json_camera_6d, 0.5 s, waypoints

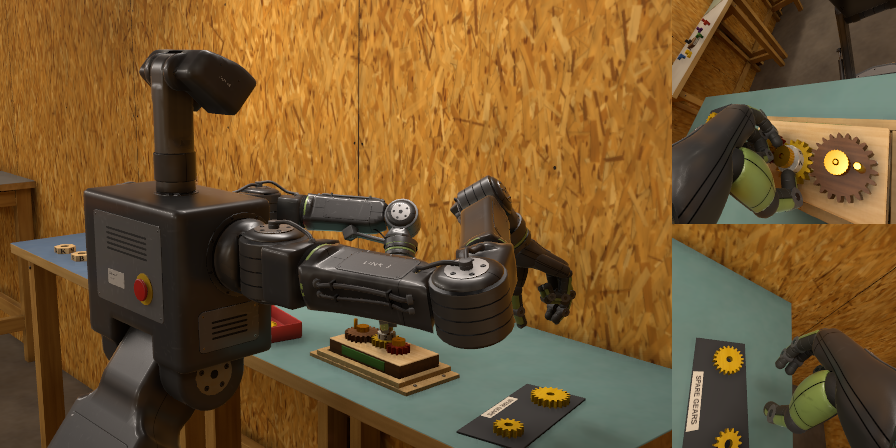R 316 145 1376, 4 98 21, 93 -12 36, 42, tips 16 19 124, 24 75 125, 7 75 125, -10 40 66, -21 39 60. L 98 202 1657, 1 98 20, 18 -20 96, 17, tips 17 -24 106, 17 -70 108, 7 -43 74, -10 -40 65, -22 -39 59. Base. Camera 1453, 0 -98 -20
{"right": {"position": [0.316, 0.145, 1.376], "rotation": [-0.375, -0.180, 0.909, 0.926, -0.117, 0.359], "gripper": 0.042, "thumb": [0.016, 0.019, 0.124], "index": [0.024, 0.075, 0.125], "middle": [0.007, 0.075, 0.125], "ring": [-0.010, 0.040, 0.066], "little": [-0.021, 0.039, 0.060]}, "left": {"position": [0.098, 0.202, 1.657], "rotation": [-0.983, -0.032, 0.179, 0.181, -0.200, 0.963], "gripper": 0.017, "thumb": [0.017, -0.024, 0.106], "index": [0.017, -0.070, 0.108], "middle": [0.007, -0.043, 0.074], "ring": [-0.010, -0.040, 0.065], "little": [-0.022, -0.039, 0.059]}, "base": [0.000, 0.000, 0.000]}

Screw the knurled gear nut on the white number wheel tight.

{"right": {"position": [0.317, 0.145, 1.375], "rotation": [-0.390, -0.179, 0.903, 0.920, -0.122, 0.373], "gripper": 0.042, "thumb": [0.016, 0.019, 0.124], "index": [0.024, 0.075, 0.125], "middle": [0.007, 0.076, 0.125], "ring": [-0.010, 0.040, 0.066], "little": [-0.021, 0.039, 0.059]}, "left": {"position": [0.096, 0.200, 1.657], "rotation": [-0.698, 0.143, -0.702, -0.716, -0.132, 0.686], "gripper": 0.017, "thumb": [0.018, -0.024, 0.107], "index": [0.018, -0.069, 0.108], "middle": [0.007, -0.043, 0.075], "ring": [-0.010, -0.040, 0.065], "little": [-0.021, -0.040, 0.059]}, "base": [0.000, 0.000, 0.000]}
